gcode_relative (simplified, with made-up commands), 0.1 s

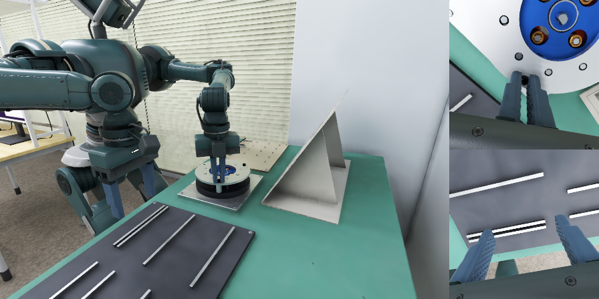R 432 -302 114, -1 1 -100, 1 -100 -1, 71. L 488 -72 66, 0 0 -100, 80 60 0, 8. Base. Camera 780 -574 363, -44 82 -35, 89 46 -3

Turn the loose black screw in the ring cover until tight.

T2 G91 G1 X0.0 Y0.0 Z0.0 A0.0 B0.0 C0.0 S0.0
